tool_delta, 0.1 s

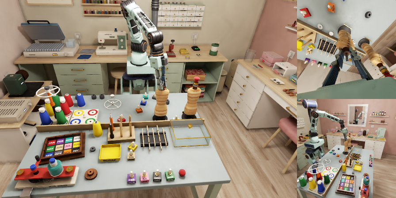R 100 553 955, 20 97 -17, 64 0 77, 25. Base. Camera 1683, 2 57 82, 100 -3 0

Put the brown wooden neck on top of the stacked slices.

R500500500500500500519
